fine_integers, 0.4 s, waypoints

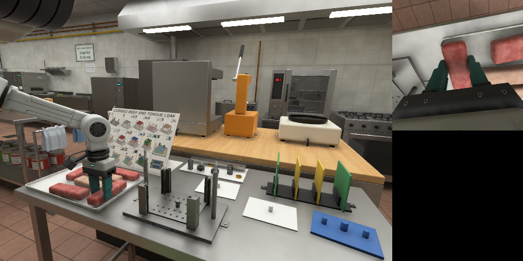R 579 188 40, 0 0 -100, -7 100 0, 42. Base. Camera 159 -352 400, 88 41 -22, 43 -90 3
57893,18762,4034,-1046,31398,-66,4230,0,0,0

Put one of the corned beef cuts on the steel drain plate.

58707,17267,17536,5364,30960,-34,3233,-1,1,0
